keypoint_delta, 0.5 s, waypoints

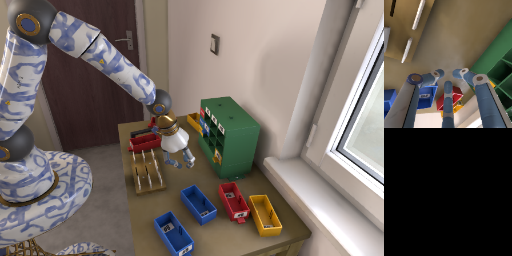R -6 538 630, 30 95 11, 90 -32 30, 20, tips 0 -17 147, 16 10 147, -15 9 147. Base. Camera 619, 2 53 85, 100 -4 0

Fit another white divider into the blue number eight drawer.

R400495468434501480430525479t500500500i499499500m500500500 B500500500
